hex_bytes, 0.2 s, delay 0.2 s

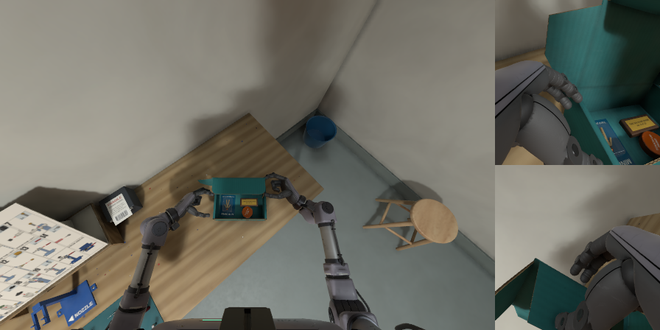R 79 698 179, -100 -8 1, 1 0 100, 49, tips 15 12 124, 23 76 125, 5 76 125, -11 40 65, -27 37 59. L -167 767 115, 76 65 -3, -9 6 -99, 74, tips 15 -2 125, 24 -90 125, 5 -91 125, -11 -40 66, -27 -38 59. Base. Head 0 69. Camera 851, 0 93 36, 100 0 0

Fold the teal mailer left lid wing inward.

7FE7EE7388066C47C47D27FA7E88007FF8248008008247FF8008008008008008007676E266A82A96C7AE7CE7EF92C8148067927FB80079B8157FF7FF82A7FF800821800800800800800
